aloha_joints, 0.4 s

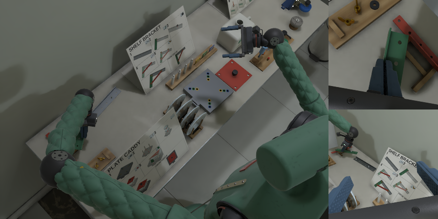R joints -16 40 36 128 95 -62 123, 575 -484 447, 72 63 -29, 69 -64 35, 110. L joints 82 20 -121 71 93 -85 0, 805 172 81, -31 40 -86, 79 61 0, 3. Torso joints 895. Base. Camera 202 462 1649, 24 -38 -89, -72 -69 10
[1.424, 0.345, -2.117, 1.242, 1.629, -1.487, 0.002, 0.02, -0.287, 0.699, 0.620, 2.241, 1.651, -1.074, 2.154, 1.00, 0.895, 0.000, 0.000, 0.000]

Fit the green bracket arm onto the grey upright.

[1.459, 0.318, -2.174, 1.307, 1.511, -1.439, -0.182, 0.00, -0.287, 0.699, 0.620, 2.241, 1.650, -1.074, 2.153, 1.00, 0.896, 0.000, 0.000, 0.000]
